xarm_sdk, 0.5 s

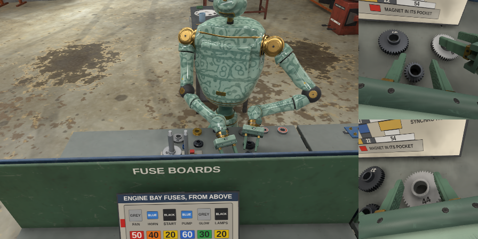R 477 160 48, 63 54 -56, 64 -77 -2, 60. L 372 235 59, 82 7 -57, 10 -99 2, 47. Base. Camera 1419 330 1018, -72 -35 -60, -40 92 -5
right.set_servo_cartesian([477.3, 159.6, 47.8, -177.6, -55.6, 37.7])
right.set_gripper_position(461)
left.set_servo_cartesian([372.4, 234.7, 59.1, 178.1, -54.9, 7.4])
left.set_gripper_position(367)
base.move(0.0, 0.0, 0.0)

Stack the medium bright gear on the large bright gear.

right.set_servo_cartesian([477.9, 159.4, 31.0, -177.6, -55.6, 37.7])
base.move(0.1, -0.1, 0.0)
